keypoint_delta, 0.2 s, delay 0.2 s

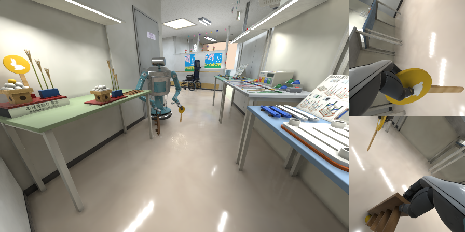R -256 701 1808, -9 100 0, 95 9 -30, 6, tips 15 33 124, 22 53 125, 5 55 125. L 113 689 2056, 41 88 24, -46 -2 89, 3, tips 13 -35 124, 19 -53 126, 3 -54 125. Base. Camera 1036, -1 37 93, 100 1 0

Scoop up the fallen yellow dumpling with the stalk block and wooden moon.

R477499506506500498494499502t507531486i497478488m499494497 L500499500501501496497501504t501477491i500517492m501508496 B500500500
